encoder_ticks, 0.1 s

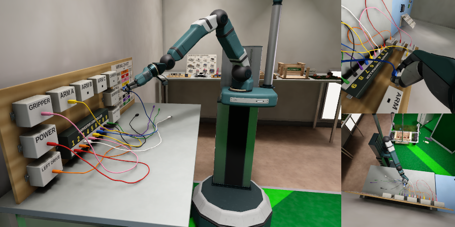R joints 50 27 103 -16 -71, 482 -543 264, -1 -87 -50, 100 -1 -1, 4, tips 15 33 124, 16 59 125, 7 45 63. Torso joints 635. Base. Camera 1490 -96 491, -93 -22 -31, -22 97 -1
2615,2358,3219,1862,1239,4,15,33,124,16,59,125,7,45,63,635,0,0,2048

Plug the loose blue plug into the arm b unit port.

2585,2428,3103,1895,1234,0,17,47,120,18,46,121,7,45,63,635,0,0,2048
